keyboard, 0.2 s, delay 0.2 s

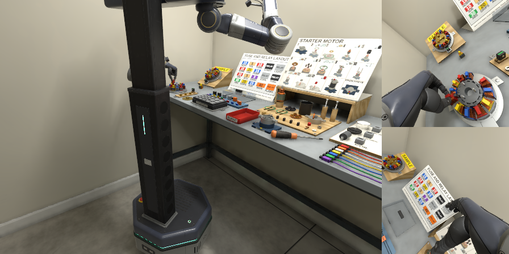R 414 30 1289, 0 100 0, 50 0 87, 96, tips 15 -12 123, 21 106 124, 4 106 125, -13 107 122, -28 104 102. L -140 326 1655, 5 100 4, -79 7 -61, 0, tips 15 -37 124, 16 -56 126, 7 -45 62, -10 -43 56, -22 -42 51. Base. Camera 1267, 0 40 91, 100 1 0

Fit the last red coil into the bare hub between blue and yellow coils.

L> f4
